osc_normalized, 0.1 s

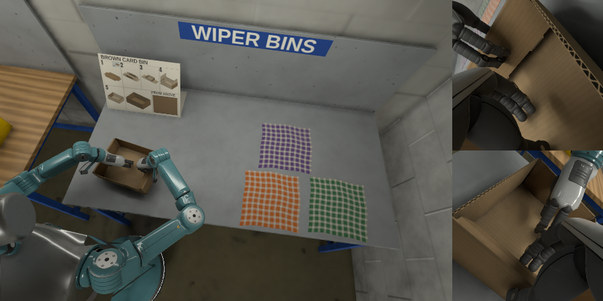R 488 -143 873, -1 -9 -100, 12 99 -9, 35, tips 15 23 124, 21 72 125, 4 74 125. L 506 13 840, 24 4 -97, -11 99 2, 39, tips 15 -20 124, 21 -74 125, 4 -74 125. Base. Camera 140 -542 1978, 44 5 -90, 21 -98 5

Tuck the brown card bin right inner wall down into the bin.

[-0.001, -0.006, -0.014, 0.000, 0.000, 0.000, 0.32, 0.000, 0.000, 0.000, 0.000, 0.000, 0.000, 0.000, 0.000, 0.000, 0.000, 0.000, 0.000, 0.000, 0.000, 0.000, 0.12, 0.000, 0.000, 0.000, 0.000, 0.000, 0.000, 0.000, 0.000, 0.000, 0.000, 0.000, 0.000]
